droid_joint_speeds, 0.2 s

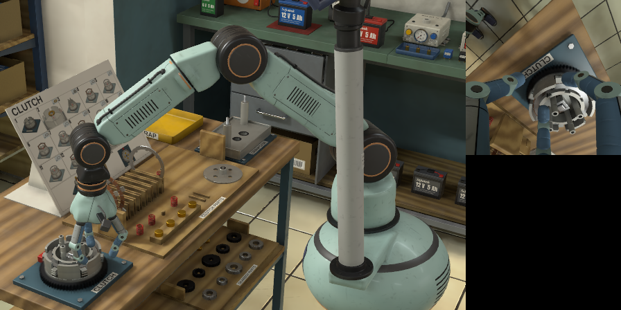R joints -44 40 80 -6 55 24, 415 410 101, 0 0 -100, 92 40 0, 55, tips 0 -36 147, 31 18 147, -31 18 146. Torso joints 293. Base. Camera -476 1502 1049, 41 -79 -46, -88 -47 3

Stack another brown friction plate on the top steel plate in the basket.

[0.00, -0.04, 0.00, 0.00, 0.04, 0.00, 0.61, 0.000, 0.000, 0.000, 0.000, 0.000, 0.000, 0.000, 0.000, 0.000, 0.000, 0.000, 0.000, 0.00]
